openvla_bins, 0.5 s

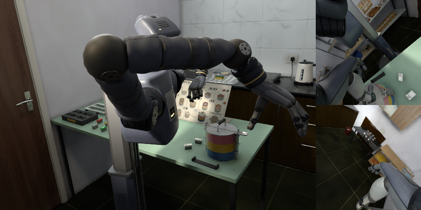R 306 58 674, 7 94 33, 96 3 -29, 96, tips 15 -12 123, 21 106 124, 4 106 125, -13 107 122, -28 104 102. L 208 -20 1403, 16 95 26, 63 -30 72, 31, tips 16 -15 108, 16 -78 108, 7 -44 74, -10 -40 66, -22 -39 60. Base. Camera 764, -7 -94 -33

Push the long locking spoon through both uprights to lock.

done
